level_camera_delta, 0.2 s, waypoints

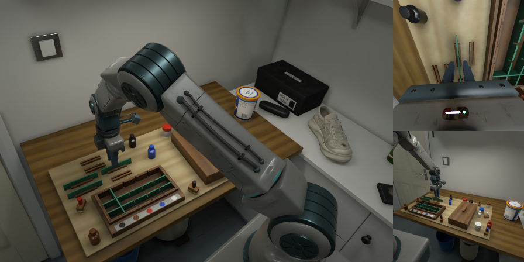R -212 725 674, 0 100 0, 59 0 -81, 19. Base. Camera 787, 6 65 76, 100 -9 0

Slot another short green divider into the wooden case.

R501528501500498500500 B500500500
